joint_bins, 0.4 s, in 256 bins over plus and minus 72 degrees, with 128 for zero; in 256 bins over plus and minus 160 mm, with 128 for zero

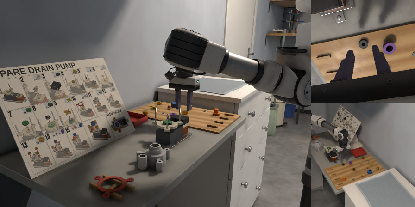R joints -37 107 85 123 73 85 22, 595 -175 75, 0 1 -100, 95 -30 -1, 36. Torso joints 613. Base. Camera 419 858 363, 26 -93 -26, -96 -27 1

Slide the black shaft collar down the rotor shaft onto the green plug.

130 126 133 128 132 125 126 83 128 128 128 128
